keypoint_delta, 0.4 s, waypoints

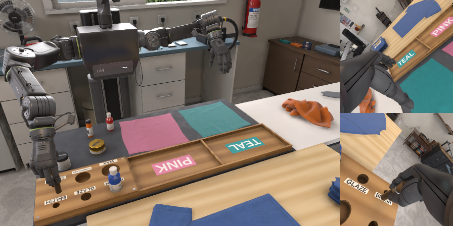R -326 513 543, 0 100 1, 28 1 -96, 9, tips 12 27 104, 20 47 105, 4 50 105, -9 36 47, -19 35 42. L 194 371 1046, 0 100 0, -37 0 93, 81, tips 13 10 103, 18 -89 104, 3 -90 105, -11 -90 102, -24 -88 86. Base. Camera 618, 0 49 87, 100 1 0

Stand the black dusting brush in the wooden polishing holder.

R494510471505500489497499505t502516494i498490496m500492496r500500500l500500500 L501500500499500500499500500 B500500500
